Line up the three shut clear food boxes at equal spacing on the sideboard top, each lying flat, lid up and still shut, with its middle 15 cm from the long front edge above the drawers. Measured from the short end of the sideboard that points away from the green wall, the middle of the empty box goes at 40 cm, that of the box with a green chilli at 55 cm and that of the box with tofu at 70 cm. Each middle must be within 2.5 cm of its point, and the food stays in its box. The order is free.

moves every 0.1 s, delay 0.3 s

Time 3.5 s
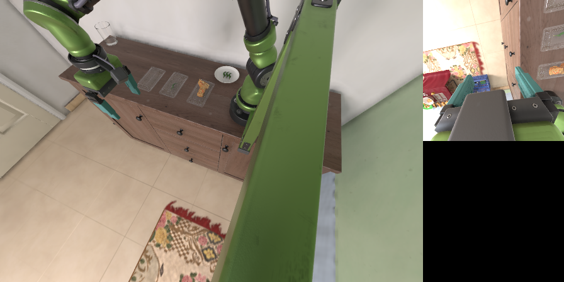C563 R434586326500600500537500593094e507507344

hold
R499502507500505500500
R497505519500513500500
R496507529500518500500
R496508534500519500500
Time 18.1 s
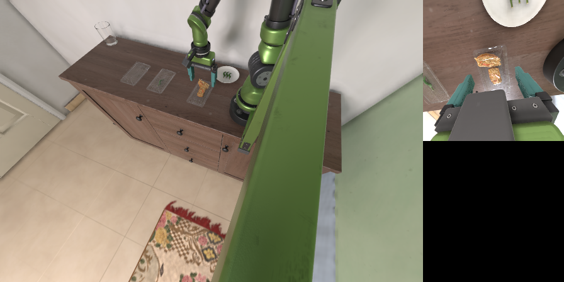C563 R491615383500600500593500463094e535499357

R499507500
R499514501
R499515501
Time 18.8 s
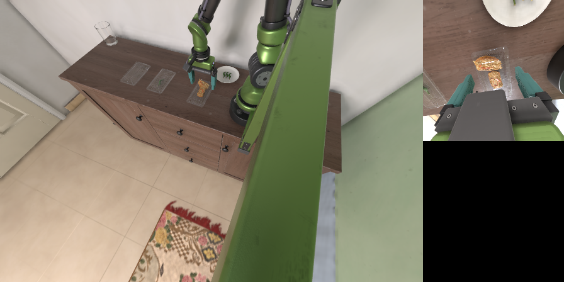C563 R491620383500600500593500463094e527500357

R501511500
R500510500
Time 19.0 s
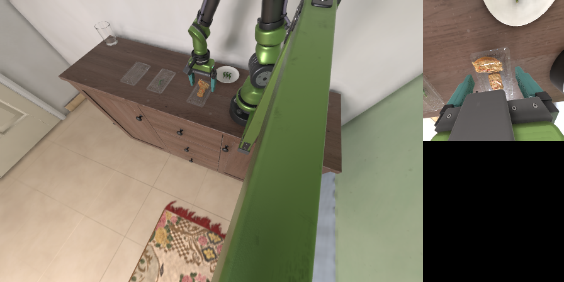C563 R491623383500600500593500463094e524500357

R499509500500500500491
R500506500
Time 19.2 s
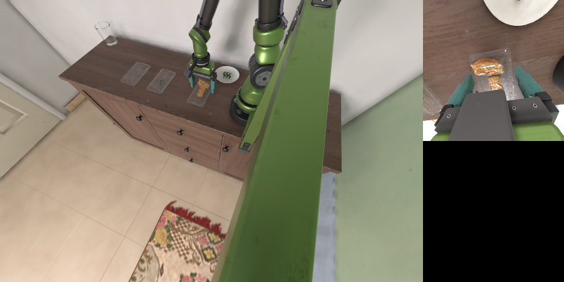C563 R491626383500600500593500463094e521501358

R500503501
R500501500
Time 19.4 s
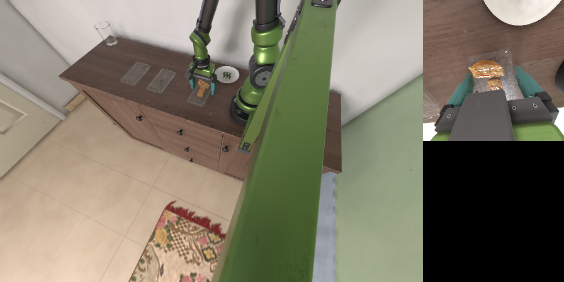C563 R491628383500600500593500463094e518502358

R500500500500500500497
hold
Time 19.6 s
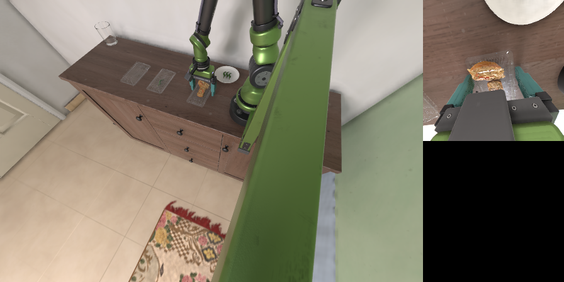C563 R491629383500600500593500463086e517502359

hold
R500500500500500500496
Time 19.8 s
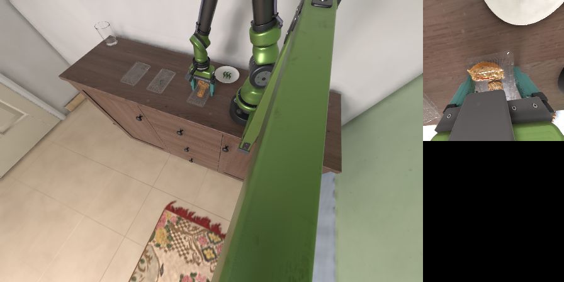C563 R491629383500600500593500463086e517502359

R500500500500500500508
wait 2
R492495503
R483490506
R473492510
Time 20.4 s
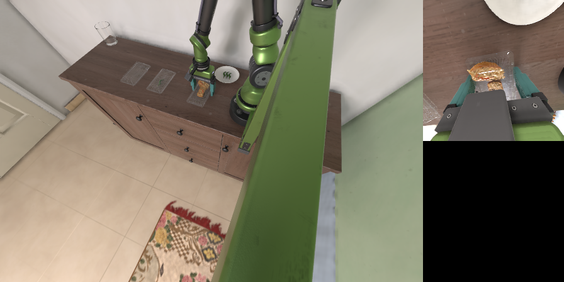C563 R491629383500600500593500463085e517502359

R467498512
R472504511
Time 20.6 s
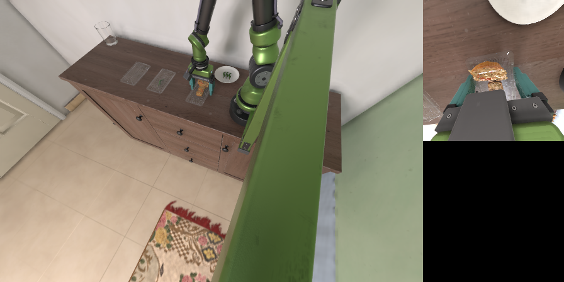C563 R487627384500600500593500463086e517502358

R482506507
R491506504
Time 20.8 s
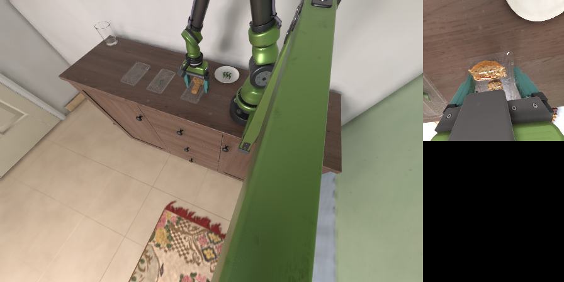C563 R480626387501600500593499463086e513504359

R497505501
hold
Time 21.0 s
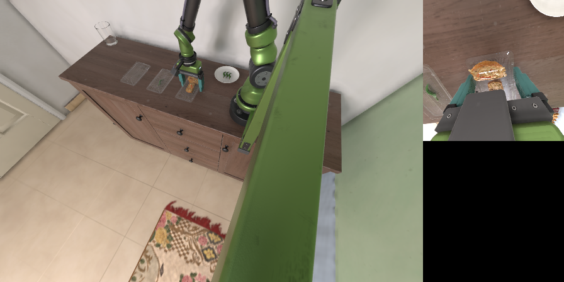C563 R476628389501600500593499463086e509506360

hold
hold
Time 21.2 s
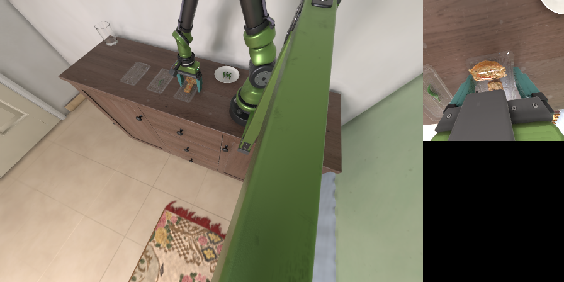C563 R475629389500600500593500463086e507507360

R500500500500500500510
hold
hold
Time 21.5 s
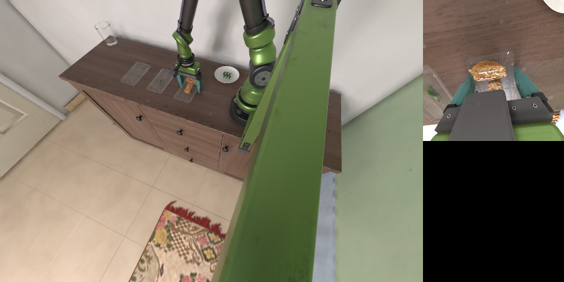C563 R475629389500600500593500463086e507507360

hold
R500499500
R501491500
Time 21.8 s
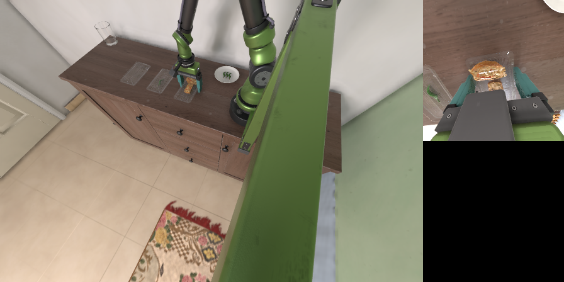C563 R475629389500600500593500463094e507507360

R500481500
R500469500
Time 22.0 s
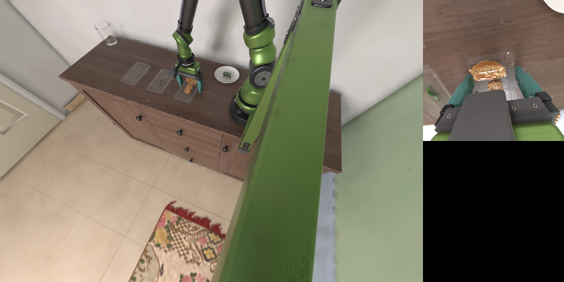C563 R475629389500600500593500463094e507507360

R500461500
R500457500
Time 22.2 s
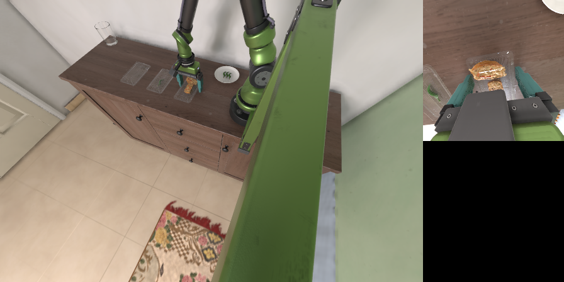C563 R476626389500600500593500463094e511505359

R499458500
R500467500
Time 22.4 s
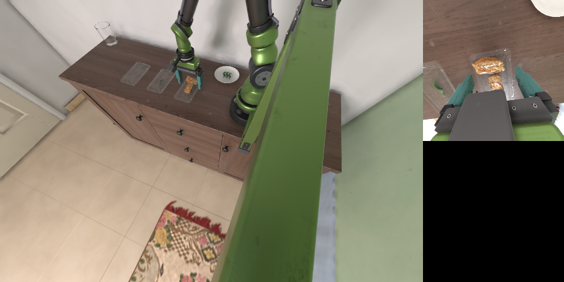C563 R475619389500600500593500463094e518502357

R500479500
R500490500
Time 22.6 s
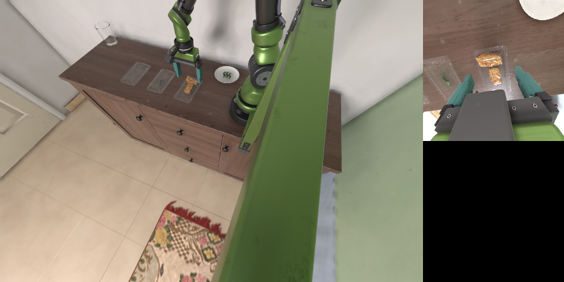C563 R475609389500600500593500463094e526500357

hold
hold
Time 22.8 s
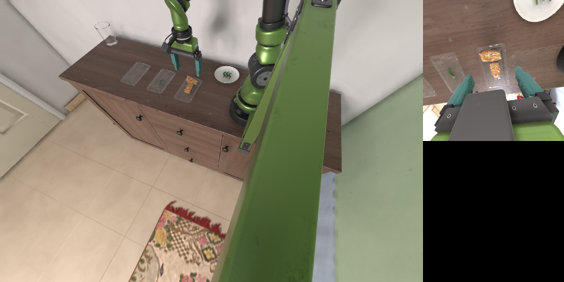C563 R475603389500600500593500463094e530499357

hold
hold
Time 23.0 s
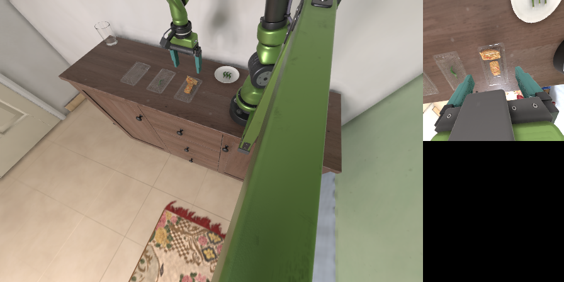C563 R475601389500600500593500463094e530499356

hold
hold
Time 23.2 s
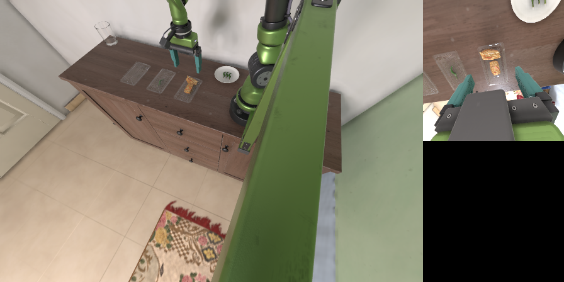C563 R475601389500600500593500463094e530499356

hold
hold
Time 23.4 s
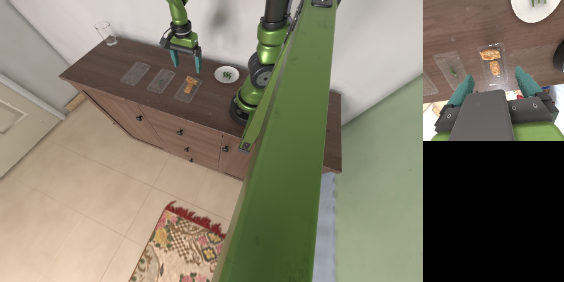C563 R475601389500600500593500463094e530499356

hold
hold
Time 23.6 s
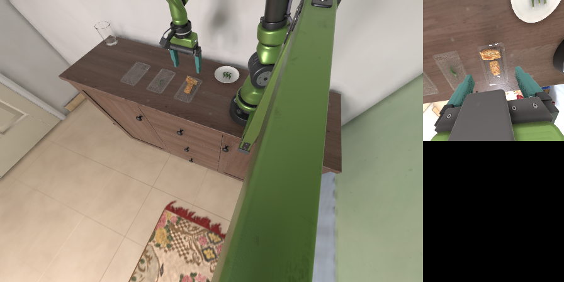C563 R475601389500600500593500463094e530499357

hold
hold
